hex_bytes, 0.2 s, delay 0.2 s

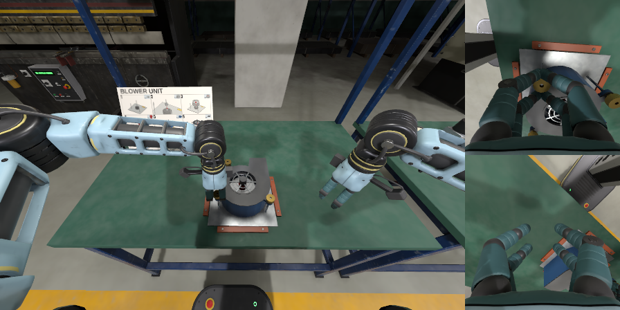R 288 397 225, 0 100 -1, -80 0 -60, 35, tips 18 -26 131, 19 26 131, -19 25 131, -19 -25 131. L -49 440 256, 0 100 0, -5 0 100, 0, tips 19 1 129, 19 -5 131, -19 -5 131, -19 1 128. Base. Head 0 46. Camera 550, 0 72 69, 100 0 0

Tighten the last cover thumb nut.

800800800800800800AFF8008008008008008008008008008008008008037FC80B801803D98FFF800800800800800800800800800800800800800800800800800
